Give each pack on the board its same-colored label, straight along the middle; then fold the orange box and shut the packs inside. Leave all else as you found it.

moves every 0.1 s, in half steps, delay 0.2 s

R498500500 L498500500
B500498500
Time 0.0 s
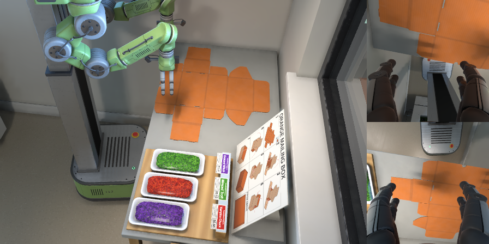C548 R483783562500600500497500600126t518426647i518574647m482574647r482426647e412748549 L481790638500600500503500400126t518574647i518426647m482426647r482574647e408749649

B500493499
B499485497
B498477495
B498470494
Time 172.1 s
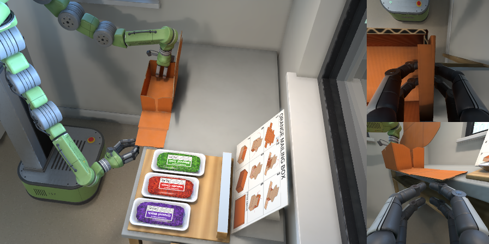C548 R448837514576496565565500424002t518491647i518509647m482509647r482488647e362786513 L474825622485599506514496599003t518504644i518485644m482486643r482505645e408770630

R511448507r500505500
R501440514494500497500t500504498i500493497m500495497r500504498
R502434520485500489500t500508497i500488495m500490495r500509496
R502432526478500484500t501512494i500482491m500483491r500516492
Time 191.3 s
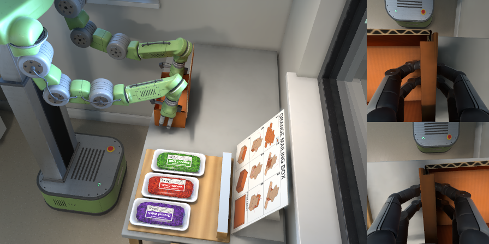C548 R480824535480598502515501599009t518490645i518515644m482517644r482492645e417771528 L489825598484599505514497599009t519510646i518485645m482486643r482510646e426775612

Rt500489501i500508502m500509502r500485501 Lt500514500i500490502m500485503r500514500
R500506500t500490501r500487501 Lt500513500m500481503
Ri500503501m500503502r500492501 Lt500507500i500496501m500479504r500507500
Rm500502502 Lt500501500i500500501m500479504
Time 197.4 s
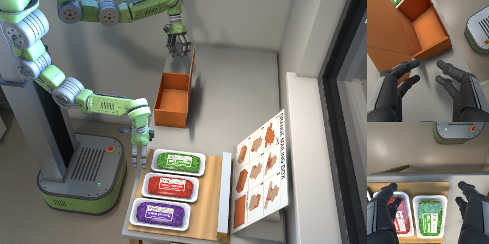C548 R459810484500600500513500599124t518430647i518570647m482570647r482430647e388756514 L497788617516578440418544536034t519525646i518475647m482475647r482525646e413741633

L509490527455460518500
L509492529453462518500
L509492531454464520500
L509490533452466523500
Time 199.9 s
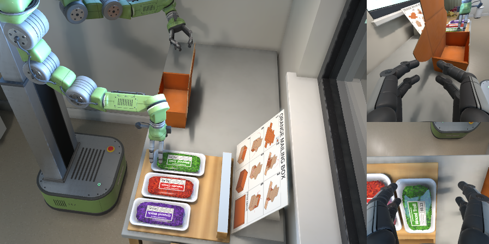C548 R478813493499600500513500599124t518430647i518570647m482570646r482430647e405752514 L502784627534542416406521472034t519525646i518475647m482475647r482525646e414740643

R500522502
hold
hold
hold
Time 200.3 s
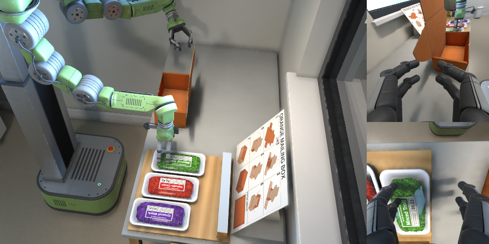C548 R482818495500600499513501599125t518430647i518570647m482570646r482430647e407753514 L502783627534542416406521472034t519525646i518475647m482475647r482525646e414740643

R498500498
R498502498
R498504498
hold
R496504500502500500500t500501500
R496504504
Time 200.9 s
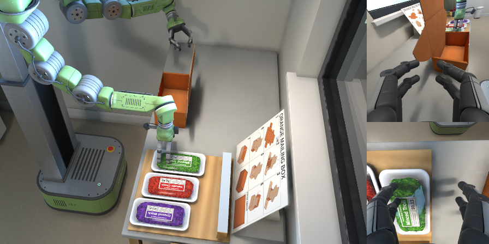C548 R482818495500600499513501599125t518430647i518570647m482570646r482430647e407753514 L502783627534542416406521472034t519525646i518475647m482475647r482525646e414740643

R497506508
R495506513
R495504516t500502501
R496504518r500504501
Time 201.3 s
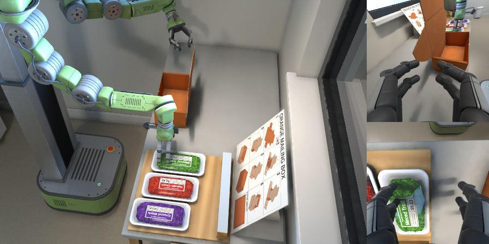C548 R482818496501600499513501599125t518429646i518570647m482570646r482428646e407753515 L502783627534542416406521472034t519525646i518475647m482475647r482525646e414740643

R496506518t500503501
R494506517t500504501
R494506517r500505502
Rt500505502
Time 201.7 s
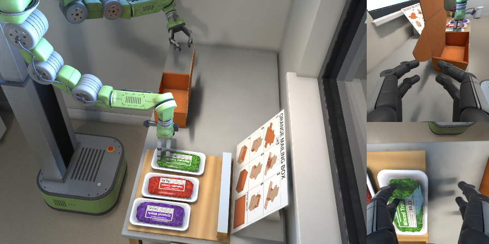C548 R482818500501600498513501599126t518428646i518570647m482570646r482428646e406753516 L502783627534542416406521472034t519525646i518475647m482475647r482525646e414740643

Rr500506502
R496506502t500505502r500506502
Rr500506502
R498496498500500500500t500506501r500506502
R494480497504500500500r500506502
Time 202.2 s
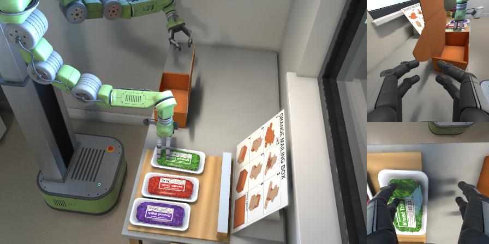C548 R482818501500600498513502599126t518429646i518570647m482570646r482429646e406754517 L502783627534542416406521472034t519525646i518475647m482475647r482525646e414740643

R487466495506502499500
R466466485504504500500t500498500r500499500
R443478475502506502500t500496499r500497499
R431488470502506502500r500496499
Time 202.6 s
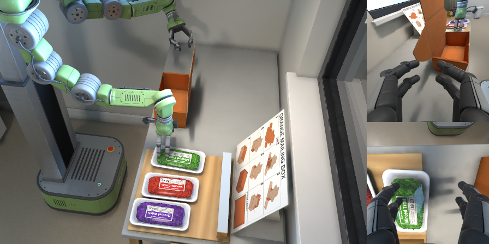C548 R481814501501600499514500599120t518434647i518570647m482570646r482434648e403753516 L502784627534542416406521472034t519525646i518475647m482475647r482525646e414740643

R431492468504506502500
R433494468502506502500t500499500
R437496470502506502500
R458498480
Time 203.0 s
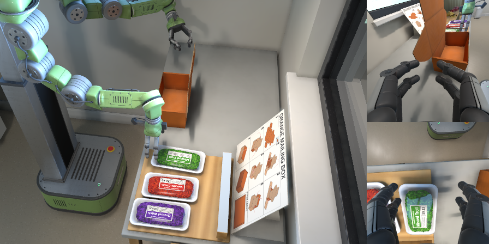C548 R467811495500600501518499598124t518431646i518570647m482570646r482430647e392756516 L502783627534542416406521472034t519525646i518475647m482475647r482525646e414740643

hold
R498498498
hold
R500502500
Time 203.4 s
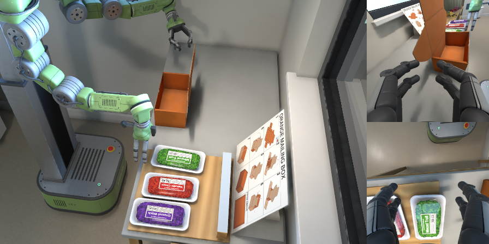C548 R460811492500600502520498598124t518430647i518570647m482570646r482430647e388756516 L502783627534542416406521472034t519525646i518475647m482475647r482525646e415740643

R500522498498500500500
R504542498
R506554497498500500500
R512550495
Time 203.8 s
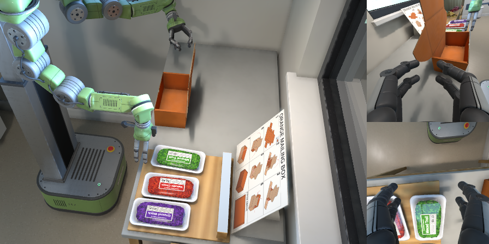C548 R461814491499600501520499598124t518430647i518570647m482570646r482430647e389757516 L502783627534542416406521472034t519525646i518475647m482475647r482525646e414740643

R526536494498502498500
R537518491
R545506490498500498500
R549500489
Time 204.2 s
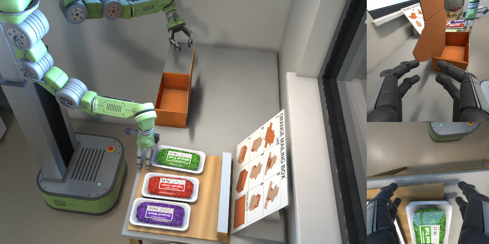C548 R465823490499600500521500598124t518430647i518570647m482570646r482430647e393758515 L502783627534542416406521472034t519525646i518475647m482475647r482525646e414740643

R549498489
R545498490
R528498493
hold
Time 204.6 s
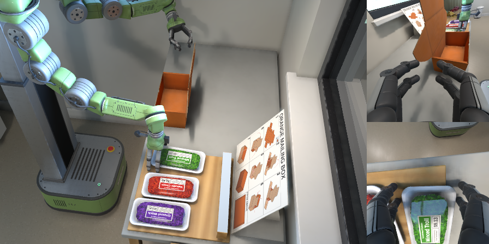C548 R475823488499600500521500598124t518430647i518570647m482570646r482430647e403755512 L502783627534542416406521472034t519525646i518475647m482475647r482525646e414740643

R498498500
hold
Rt500503500i500497500m500497500r500502500
Rt500509500i500491500m500491500r500508500
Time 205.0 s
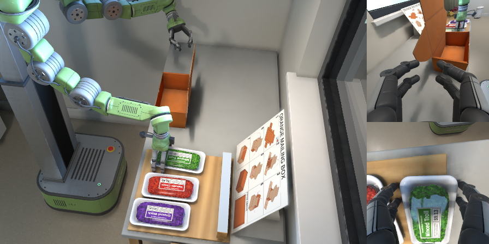C548 R478823488500600500521500598124t518430647i518570647m482570646r482430647e405754512 L502783627534542416406521472034t519525646i518475647m482475647r482525646e414740643

Rt500512500i500488500m500488500r500511500
Rt500510500i500488500m500488500r500511500
Rt500500501i500495501m500495501r500503501
Rt500508503i500482503m500481503r500516503
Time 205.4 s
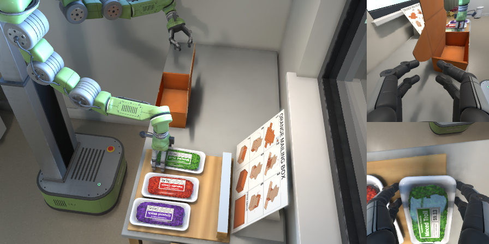C548 R478823488500600500521500598109t518437646i518562646m482563646r482437647e405754512 L502783627534542416406521472034t519525646i518475647m482475647r482525646e414740643

Rt500518503i500470502m500469502r500530502
Rt500523502i500467501m500466501r500536501
Rt500523502
hold
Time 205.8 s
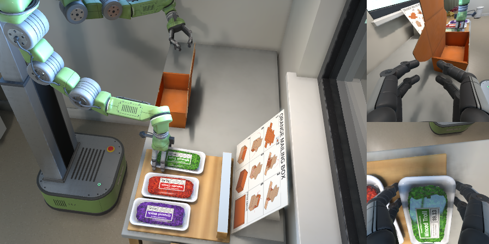C548 R478823488499600500521500598107t519437647i518559647m482560647r482437647e405754512 L502783627534542416406521472034t519525646i518475647m482475647r482525646e414740643

hold
hold
R498500500
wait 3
R492472501
R486446503500504500500
R487430513500516498500
R486434525500530500500
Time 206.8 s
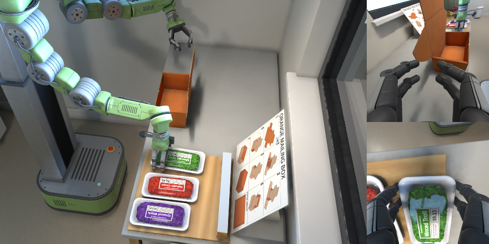C548 R477820488499600499521501598107t519437647i518559647m482560647r482437647e403753512 L502784627534542416406521472034t519525646i518475647m482475647r482525646e414740643

R489442537502544500500
R494452543502552500500
R496460547500556500500
R496462547500556500500
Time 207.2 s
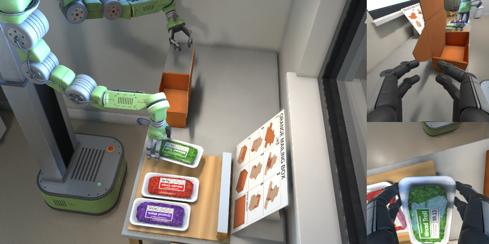C548 R475809492500600499539501592107t519437647i518559647m482560647r482437647e401751514 L502783627534542416406521472034t519525646i518475647m482475647r482525646e414740643

R496462549502556500500
R496462549502556500500e497486516
R499464556502556500500
R502466562500556500500
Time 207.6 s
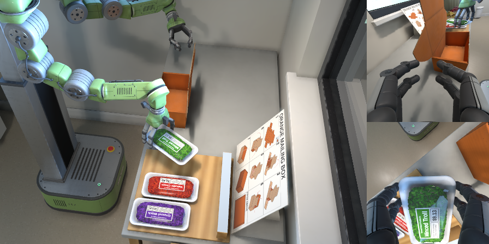C548 R475801503500600500575500566107t519437647i518559647m482560647r482437647e399747518 L502783627534542416406521472034t519525646i518475647m482475647r482525646e414740643

R507472574500554500500
R512476585502550500500
R517484595504542500500
R521488598504536500500
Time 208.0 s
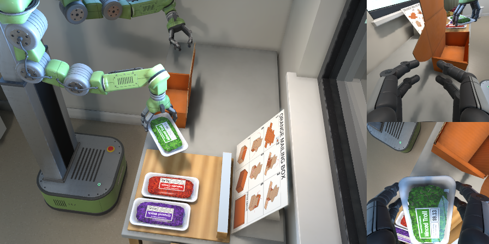C548 R476795517500600500595500532107t519437647i518559647m482560647r482437647e400743523 L502783627534542416406521472034t519525646i518475647m482475647r482525646e414740643

R521492596502532500500
R523492596502530500500
R523494596504528500500
R523494596504526500500
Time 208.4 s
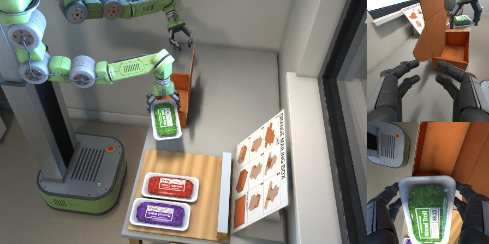C548 R480793535500600501600500510107t519437647i518559647m482560647r482437647e403739528 L502783627534542416406521472034t519525646i518475647m482475647r482525646e414740643

R520494591502522500500e532488537 Le502498502
R518494583502514498500
R515496575502508498500
R515496571
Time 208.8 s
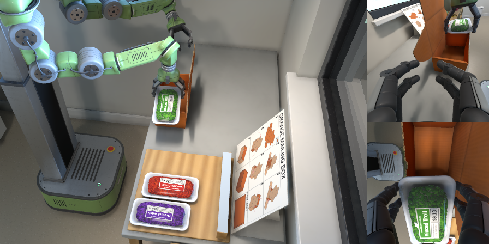C548 R486792557499600503599501489107t519437647i518559647m482560647r482437647e412735537 L502784627534542416406521472034t519525646i518475647m482475647r482525646e414740643

R514496569502502500500t499521502i501468501m501467501r501536501
R514496569504500498500
R512498565508500497500
R509500557516500497500
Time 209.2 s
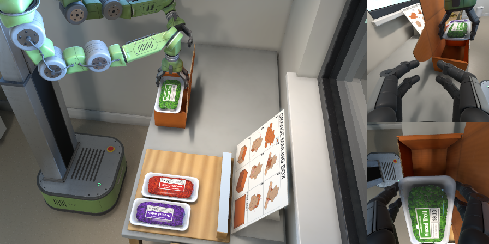C548 R489792572500600504599501487107t519437647i518559647m482560647r482437647e417731544 L502783627534542416406521472034t519525646i518475647m482475647r482525646e414740643

R504506524532500495500
R499510490548500494500
R493516463556500493500
R492518453558500493500
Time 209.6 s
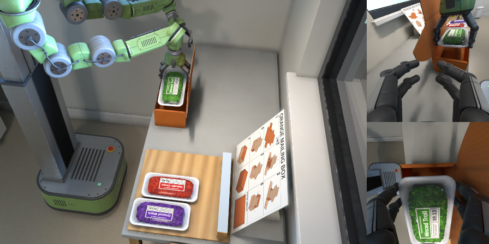C548 R492793582502598519599501487107t518437647i518559647m482560647r482438647e416734542 L502784628534542416406521472034t519525646i518475647m482475647r482525646e414740643

R491522449556500493500
R494520452552500493500
R495512470534500495500
hold
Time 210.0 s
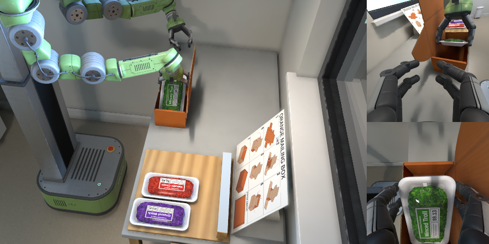C548 R491797574507583555599500487107t518437647i518559647m482560647r482438647e409743529 L502783627534542416406521472034t519525646i518475647m482475647r482525646e414740643

R496502498502500500500
hold
Rt500516502i501476501m501475501r501527502
Rt500505501i500492501m500492501r500509502
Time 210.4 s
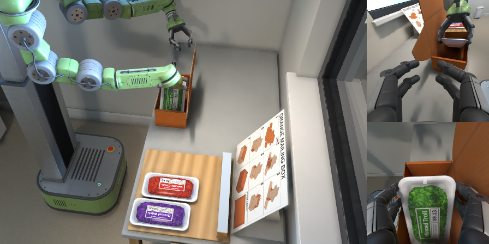C548 R490797572508577564599501487107t518437647i518559647m482560647r482438647e408744527 L502783627534542416406521472034t519525646i518475647m482475647r482525646e414740643

Rt500499500i500501500m500501500r500499500 L498498498
Rt500499500i500501500m500501500r500499500
R498500498t500499500i500501500m500501500r500499500
Rt500498500i500502500m500502500r500498500
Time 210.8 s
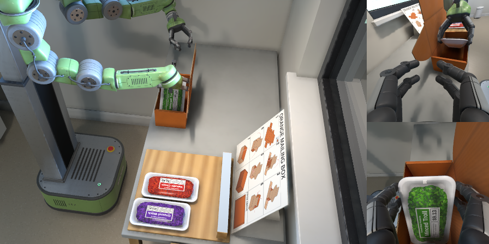C548 R490798572508577564599501487111t519435647i518562647m482562647r482435647e408745527 L502784627534542416406521472034t519525646i518475647m482475647r482525646e414740643

Rt500495500i500506500m500506500r500495500
Rt500495500i500507500m500509500r500493500
Rt500497500m500509500r500493500
Rm500506499r500498500
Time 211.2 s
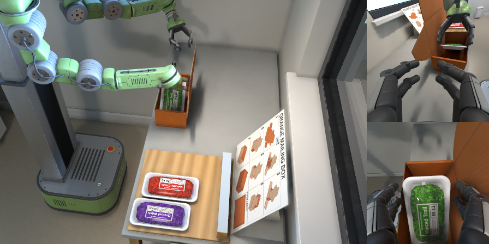C548 R490798572508577564599501487122t519430647i518567647m482567647r482430647e408744527 L502784627534542416406521472034t519525646i518475647m482475647r482525646e414740643

Rt500501500i500501500m500504499r500502500
Rr500503500
Rr500502500
Rm500502499
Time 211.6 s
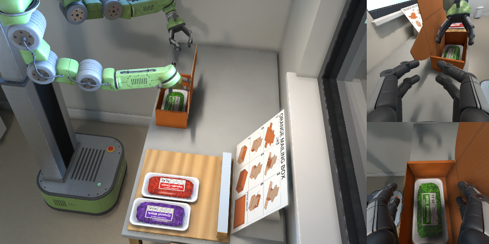C548 R490798572508577564599501487124t519430647i518570647m482572647r482429647e408745527 L502784627534542416406521472034t519525646i518475647m482475647r482525646e414740643

hold
Rm500501499
hold
R496494498
R482474498500498498500m500500499
R465456489498494498500m500499500
R454460456491480495500
R452476420487464489500m500499501
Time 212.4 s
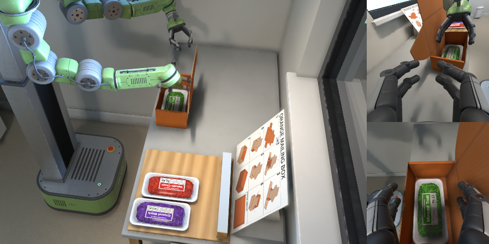C548 R488795572508577563599500488124t519430647i518570647m482572646r482430647e405744527 L502784627534542416406521472034t519525646i518475647m482475647r482525646e415740643

R454490396483454486500e494496474 Le502498500
R457498387481452486500e498494474
R459502385479450486500m500499500e498492476
R459504385479450488500e498492476
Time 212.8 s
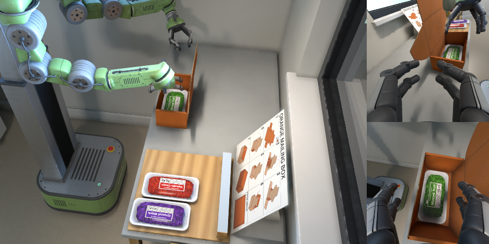C548 R479790555500583556599491512124t519430647i518570647m482571647r482430647e401743522 L502783627534542416406521472034t519525646i518475647m482475647r482525646e415740643

R459508385479452488500e496498478
R461512385481454488500e494502478
R465518387481456488500e494508478
R467522385481458490500
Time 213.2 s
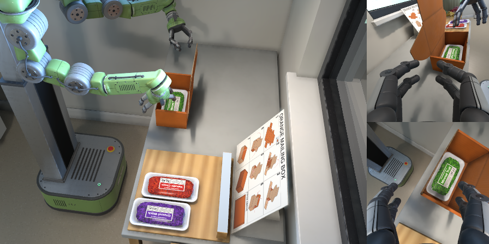C548 R471792532492590543588486545124t519430647i518570647m482570647r482430647e399743518 L502784627534542416406521472034t519525646i518475647m482475647r482525646e415739643

R469524384483460490500
R471526384483462490500
R471528384483462488500e490512477
R471526384483460488500
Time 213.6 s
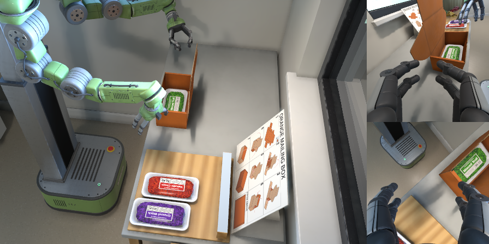C548 R464796509490595530570486570124t519430647i518570647m482570647r482430647e397746513 L502783627534542416406521472034t519525646i518475647m482475647r482525646e415740643

R469528384483460488500
R469528384481462488500
R469526384481462488500
R469526384481462488500
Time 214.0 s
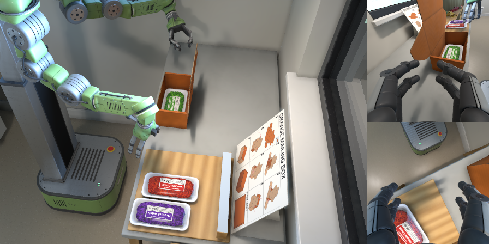C548 R459802485492598517547489587124t519430647i518570647m482570647r482430647e395750508 L502784627534542416406521472034t519525646i518475647m482475647r482525646e415740643

R469528386483462488500
R470526392483464488500
R479516430487476493500
hold
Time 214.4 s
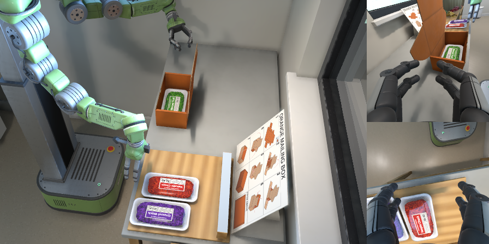C548 R453808462497600505522496597124t519430647i518570647m482570647r482430647e392756503 L502783627534542416406521472034t519525646i518475647m482475647r482525646e415739643

R498500496496498498500
hold
R498498500
hold
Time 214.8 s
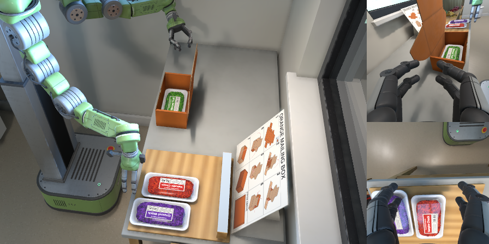C548 R451810455500600500515500599124t519430647i518570647m482570647r482430647e392757503 L502783627534542416406521472034t519525646i518475647m482475647r482525646e415740643

hold
R523502514
R547506528500502500500
R561508535
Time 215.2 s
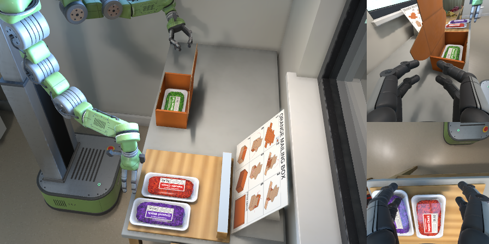C548 R452809455500600500515500599124t519430647i518570647m482570647r482430647e392757503 L502783627534542416406521472034t519525646i518475647m482475647r482525646e415739643

R559508535500504500500
R559506535
R557506535
R551510531500502498500
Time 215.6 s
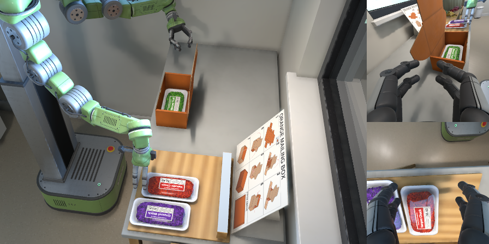C548 R463811461499600500516500599124t519430647i518570647m482570647r482430647e398755503 L502784627534542416406521472034t519525646i518475647m482475647r482525646e415740643

R543516526
R526522516
R509524505
R498516500
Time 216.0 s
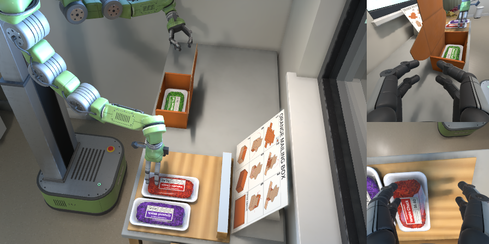C548 R475814468499600500518501598124t519430647i518570647m482570647r482430647e406753503 L502783627534542416406521472034t519525646i518475647m482475647r482525646e415739643

hold
R498500500
hold
hold
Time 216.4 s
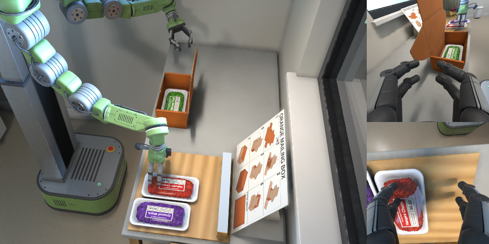C548 R475817468500600500518500598124t519430647i518570647m482570647r482430647e406753503 L502783627534542416406521472034t519525646i518475647m482475647r482525646e415739643

R498500500
R498502500
R496504500
hold
R496504504
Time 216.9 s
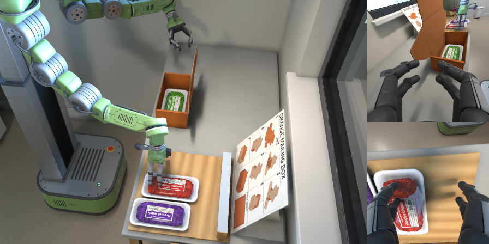C548 R475818468500600499518501598124t519430647i518570647m482570647r482430647e406754503 L502783627534542416406521472034t519525646i518475647m482475647r482525646e415739643

R499504508
R497504514r500501500
R498504518t500501500
R496504518r500503501
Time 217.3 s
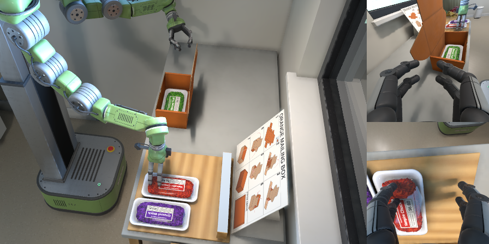C548 R475818470500600499518501598125t519429646i518570647m482570647r482428646e406754504 L502783627534542416406521472034t519525646i518475647m482475647r482525646e415739643

R496502518t500502500
R496504518r500504501
R498504518t500503501r500505501
hold
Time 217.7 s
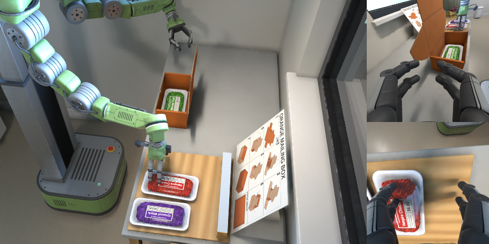C548 R475818473500600499518501598125t518429646i518570647m482570647r482428646e405755506 L502783627534542416406521472034t519525646i518475647m482475647r482525646e415739643

Rr500505502
Rr500505502
Rt500503501
R498496500500500500500r500505502
R494480499504500500500
R487464495504502500500r500504502
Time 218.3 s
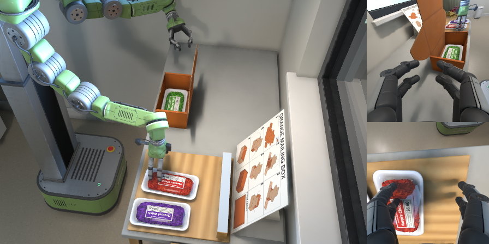C548 R475818474500600498518502598125t518430646i518570647m482570647r482429646e404755507 L502783627534542416406521472034t519525646i518475647m482475647r482525646e415740643

R466464485504504500500t500499500r500499500
R446476479502504500500r500497499
R433486472502506500500
R431490470502506502500
